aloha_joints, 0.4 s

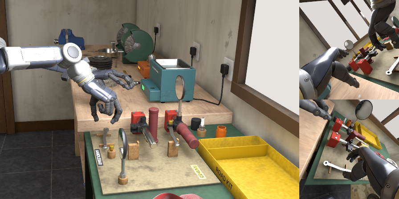R joints -77 51 74 66 -79 -63 57, 511 38 93, 0 0 -100, 84 -55 0, 41, tips 15 19 124, 24 75 125, 6 75 125, -10 40 66, -21 39 60. L joints 44 42 -62 44 -50 59 73, 613 164 124, 39 -59 -71, -39 59 -71, 96, tips 15 12 123, 21 -106 124, 4 -106 125, -13 -107 122, -28 -104 102. Torso joints 718. Base. Camera 110 -1009 544, 45 83 -32, 89 -46 4
[0.761, 0.737, -1.084, 0.773, -0.870, 1.030, 1.282, 1.00, 0.015, 0.012, 0.123, 0.021, -0.106, 0.124, 0.004, -0.106, 0.125, -0.013, -0.107, 0.122, -0.028, -0.104, 0.102, -1.353, 0.894, 1.296, 1.152, -1.383, -1.105, 1.001, 0.43, 0.015, 0.019, 0.124, 0.024, 0.075, 0.125, 0.006, 0.075, 0.125, -0.010, 0.040, 0.066, -0.021, 0.039, 0.060, 0.718, 0.000, 0.000, 0.000]

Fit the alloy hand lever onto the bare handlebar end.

[0.761, 0.737, -1.085, 0.773, -0.870, 1.029, 1.283, 1.00, 0.015, 0.012, 0.123, 0.021, -0.106, 0.124, 0.004, -0.106, 0.125, -0.013, -0.107, 0.122, -0.028, -0.104, 0.102, -1.343, 0.878, 1.300, 1.111, -1.366, -1.054, 0.975, 0.43, 0.015, 0.019, 0.124, 0.024, 0.075, 0.125, 0.006, 0.075, 0.125, -0.010, 0.040, 0.066, -0.021, 0.039, 0.060, 0.718, 0.000, 0.000, 0.000]
